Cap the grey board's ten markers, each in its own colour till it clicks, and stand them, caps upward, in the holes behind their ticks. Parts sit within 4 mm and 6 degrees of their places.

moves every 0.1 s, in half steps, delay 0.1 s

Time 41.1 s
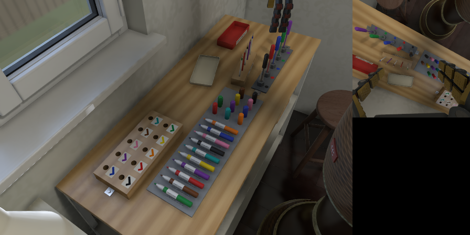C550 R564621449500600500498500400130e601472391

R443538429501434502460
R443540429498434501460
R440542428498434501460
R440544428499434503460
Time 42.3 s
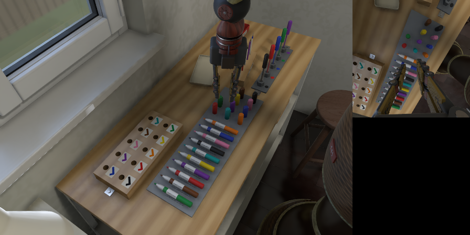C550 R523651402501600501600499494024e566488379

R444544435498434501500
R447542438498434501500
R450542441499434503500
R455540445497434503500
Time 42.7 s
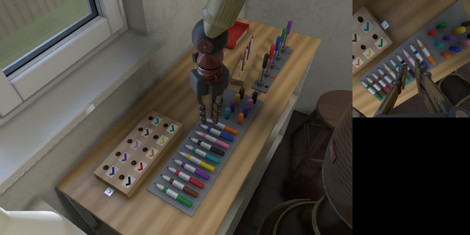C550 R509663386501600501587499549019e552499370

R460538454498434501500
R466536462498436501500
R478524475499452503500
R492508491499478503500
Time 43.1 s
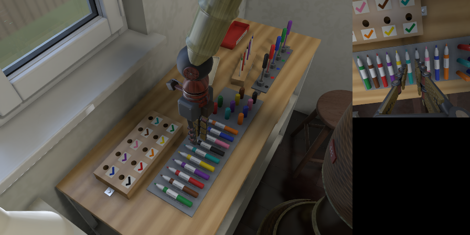C550 R501671377501600501557499582019e545507365

hold
hold
hold
hold
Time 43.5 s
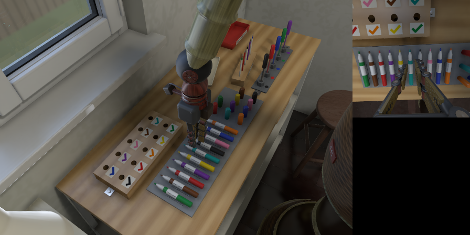C550 R501671377500600500555500583019e545507365

R503496501
R503494503
hold
R503496501
hold
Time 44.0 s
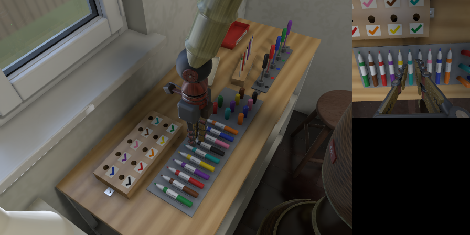C550 R501671377500600500555500583019e545507365

hold
R503504497
R507514491
R507526491
R505536496
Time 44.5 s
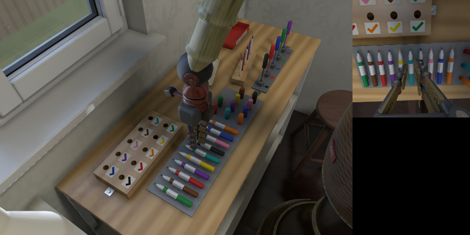C550 R502674376500600500555500583020e544508365

R502536499
R503528501
R501516502
R504510500
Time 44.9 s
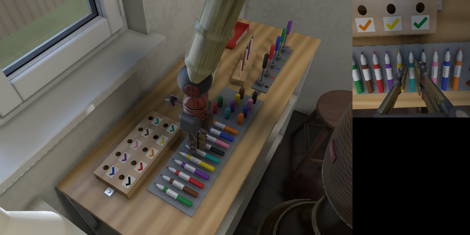C550 R502681376500600500555500583019e541514365

R503504501
hold
R503498501500502500481
hold
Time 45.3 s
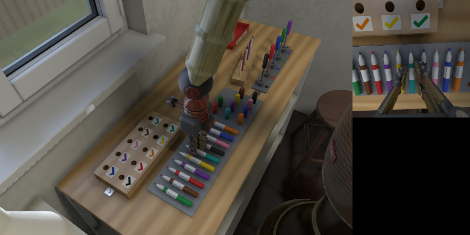C550 R502682376500600500555500583019e541516365

R503498501500500500500
hold
hold
hold
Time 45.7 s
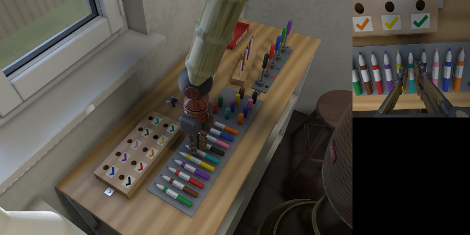C550 R502682376500600500556500583015e541516365

hold
hold
hold
hold
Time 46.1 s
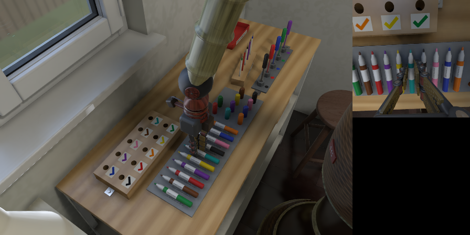C550 R502682376500600500556500583014e541516365

R502482504509502507500
R502464504517506514500
R498456501521508519500
R495458504521506519500
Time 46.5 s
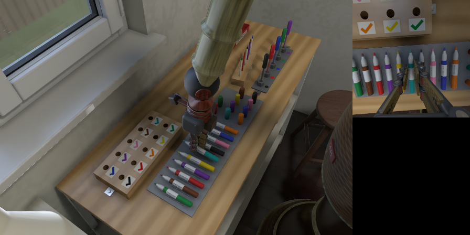C550 R502678376493599508558497581014e543512363

R493460509521506519500
R488460514524508520500
R482462519527510521500
R475462522527510523500
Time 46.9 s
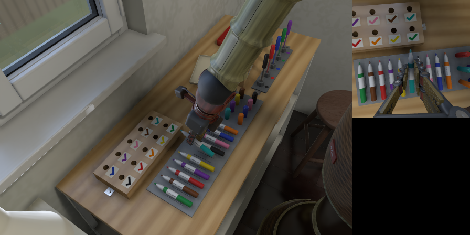C550 R499669378479594526563493577014e562512353

R472462527530510524500e542528471
R471466528531510526500
R467468529530510524500e507530480
R466468532528510525500
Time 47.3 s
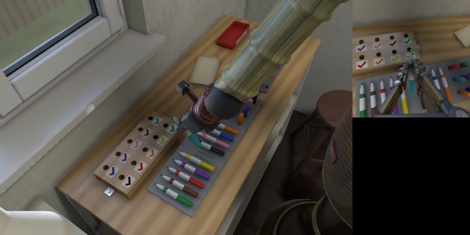C550 R492662384466581547570489570014e574518347

R464472533529510527500
R466476532531510526500
R464476533531510526500
R464480533531510526500
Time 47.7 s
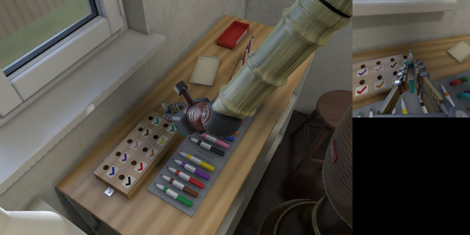C550 R483656390456562565577489562014e574526344

R464484533530510524500
R468486531530510524500
R470488531529510527500
R471494530529510527500
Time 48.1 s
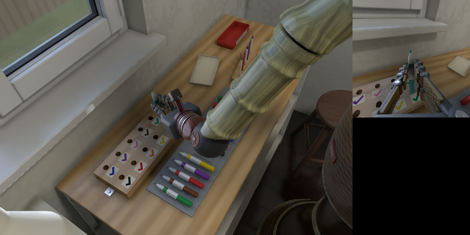C550 R474652397452534581585493553014e566542341

R474498526530510524500
R478502525530510524500
R484504522530510524500
R492512517523508518500
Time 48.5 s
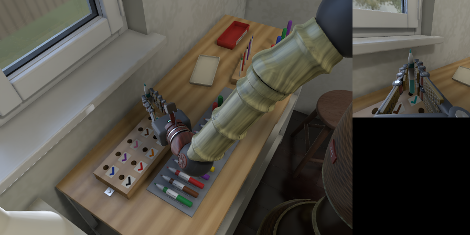C550 R468651402454510588589498546014e560555341

R501522508512504508500
R506520504
hold
hold
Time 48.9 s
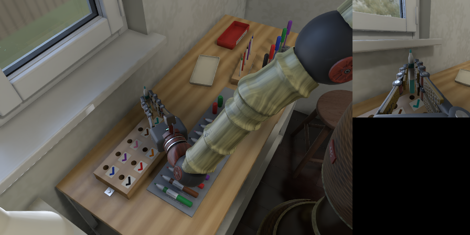C550 R467655403456499590590499544014e556568341

hold
hold
hold
R501508502498500501500
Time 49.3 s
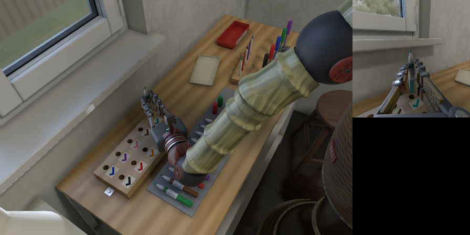C550 R467655403456500590590499544014e556568341

R498518501
R498518501
R501512502
R503508501
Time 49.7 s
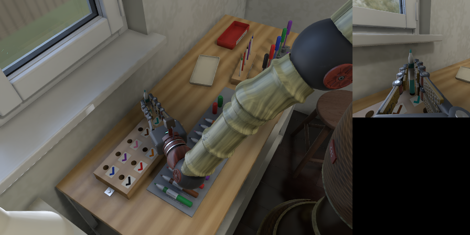C550 R466659403457500590590499543014e555571341

R503510501
R503520501
R501532502
R501532502
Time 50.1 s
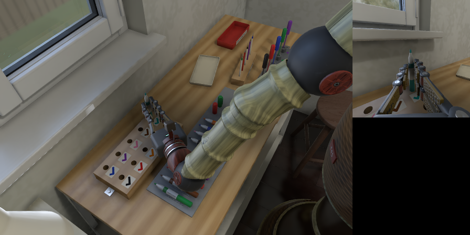C550 R467664403457500590590500543014e554574341

R503522501
hold
R503498501
hold
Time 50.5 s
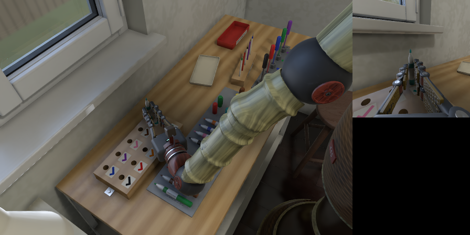C550 R466668403456500590590499544014e553579341

hold
R503498501498500501510
R503498501498500501509
hold
hold
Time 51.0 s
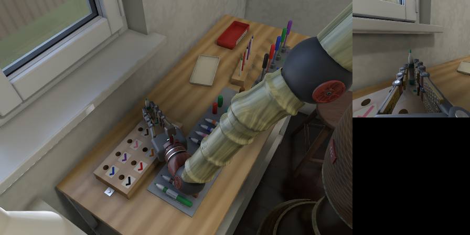C550 R466668403457501590590500543015e553579341

hold
hold
R506492493494498496500
R512486482483494486500
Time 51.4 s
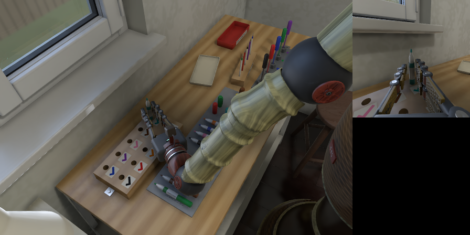C550 R466668403456501590590500544024e553579341

R515480469475492478500
R519484463472490475500
R519490459470490476496
R519494457472492475500
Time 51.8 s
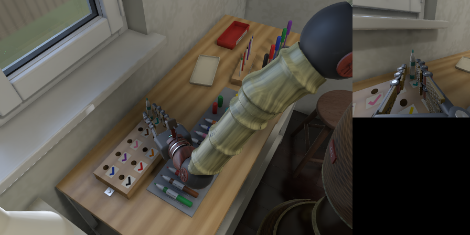C550 R469666397453521585587495549024e557561339

R517496453471492473500
R516500452469490474500
R517502449469490474500
R519504448471490473500
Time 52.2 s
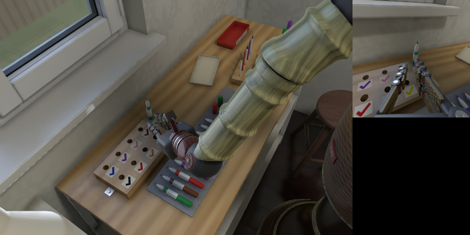C550 R472665387453547575581491557020e561544338

R516504447471490473500
R517506449469492474500
R519506448469492474500
R519508448469490474500
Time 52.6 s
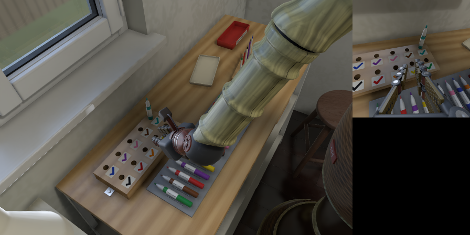C550 R477667374461573556574489566020e561528338

R516508447469490474500
R515510450469490474500
R516512452469490474500
R515512454469490474500
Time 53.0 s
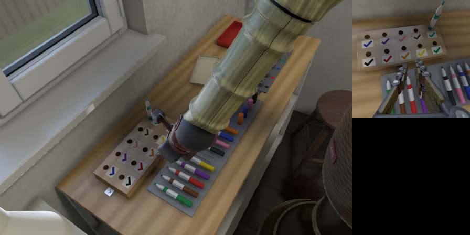C550 R480670362473589536567491574020e553518339

R513510460472490475500
R513512464473490477500
R513512468473492477500
R513512475473492477500
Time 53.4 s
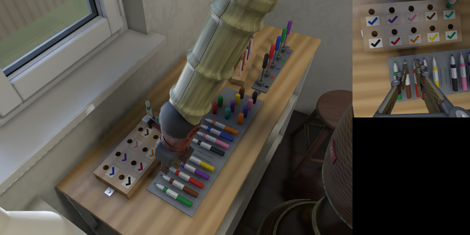C550 R483673353488598516560495580020e540512343

R512512477473492479500
R508508483481494486500
hold
hold
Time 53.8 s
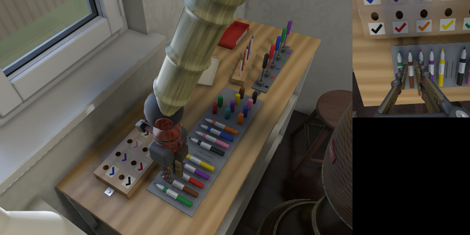C550 R484675349500600501556499583020e535514346

hold
R503510501
R504522500499500498500
R504526500
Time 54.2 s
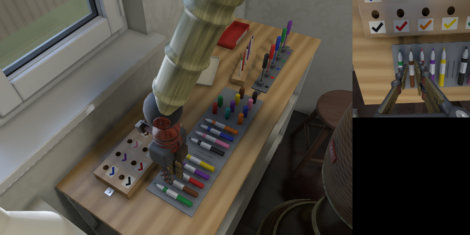C550 R484677349500600501556500583020e534516346

R503522501
R504516500
R503506501
hold
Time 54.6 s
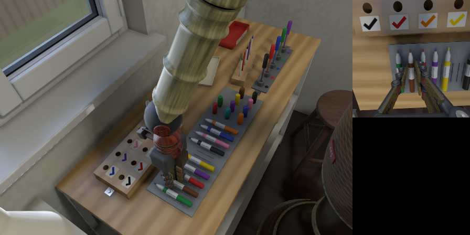C550 R485682349501600500556499583019e533519346

hold
R503498501498500501480
hold
hold
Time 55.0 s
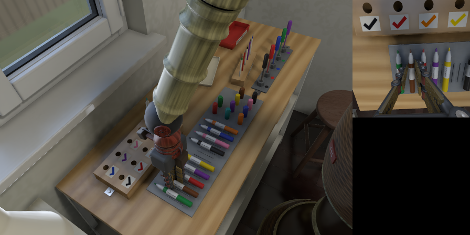C550 R484682349500600500556500583020e533520347

hold
hold
hold
hold
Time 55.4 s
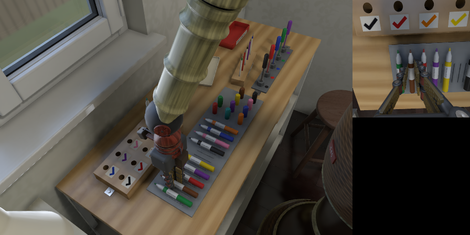C550 R484682349500600499556500583015e533519347

hold
hold
hold
R502478504511502510500
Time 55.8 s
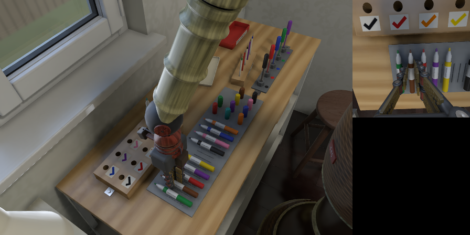C550 R484682349500600500556500583014e533519347

R500456504522504521500
R496446506524506525500
R495450509524506525500
R488456518524506525500
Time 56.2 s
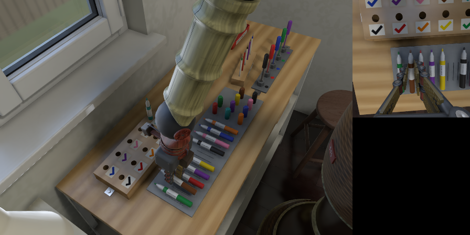C550 R484676350489599512558497581014e539513342

R483458527526506526500
R479460533527506528500
R476462536528506529500
R476464541528508529500
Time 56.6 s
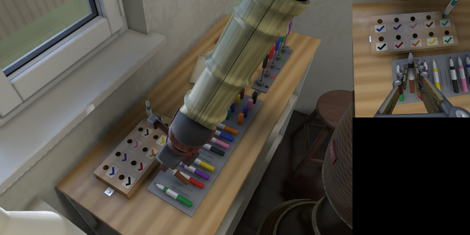C550 R480667355471591530562494578014e554513337

R474466546528508529500
R473470549527506528500
R474472550527506528500
R475476552528506529500e494544496
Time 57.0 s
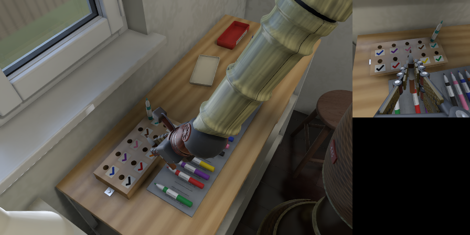C550 R474660365455573551568492573014e564523336

R475478552528508529500
R472480551528508529500e471550497
R474480550528506529500
R476486550529506527500
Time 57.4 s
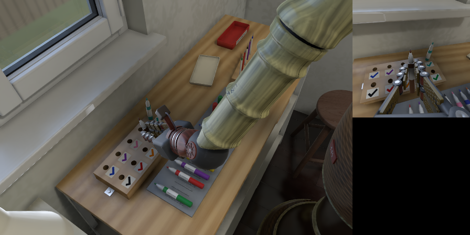C550 R468656375446554564573493568014e561530335

R480490550529506527500
R481492547528506529500
R481496543528508529500
R484498538527508528500
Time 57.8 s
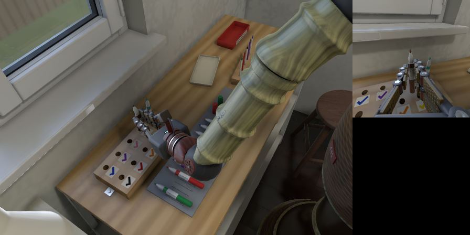C550 R462654385440528575577495563014e557544337

R488502533527506528500
R495510524522504521500
R503520512511502510500
R504516505
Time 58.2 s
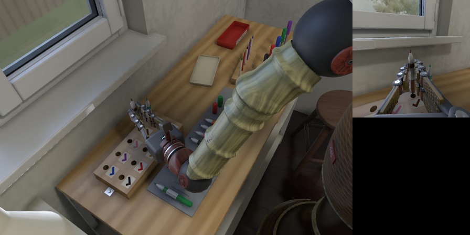C550 R459656392441501581581499559014e552565338

R505506502
hold
hold
hold
